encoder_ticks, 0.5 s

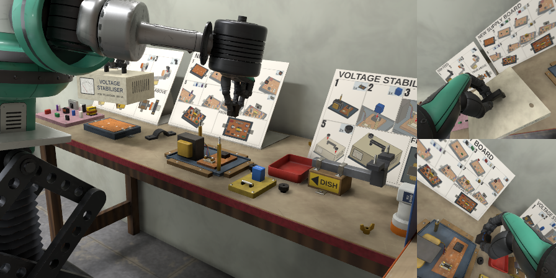R joints 83 61 -82 112 50 -65 59, 550 -213 891, 1 1 -100, 100 -1 1, 15, tips 13 32 124, 25 62 125, 9 64 126, -10 42 56, -22 42 51. L joints 91 63 -75 134 57 -92 78, 448 180 985, 0 0 -100, -98 -19 0, 8, tips 15 -36 124, 24 -59 125, 8 -59 126, -9 -34 65, -21 -40 53. Torso joints 227. Base. Camera -419 -915 1192, 73 60 -32, 64 -77 1
2991,2746,1114,3324,2616,1309,2720,15,13,32,124,25,62,125,9,64,126,-10,42,56,-22,42,51,3078,2769,1199,3573,2697,1002,2939,8,15,-36,124,24,-59,125,8,-59,126,-9,-34,65,-21,-40,53,227,0,0,2048

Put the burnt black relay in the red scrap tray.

3005,2778,1120,3125,2747,1421,2487,0,21,71,104,20,44,117,5,42,115,-10,43,56,-21,41,51,3078,2768,1199,3573,2697,1002,2939,0,19,-67,108,21,-43,118,6,-45,118,-9,-34,66,-21,-40,52,228,0,0,2048
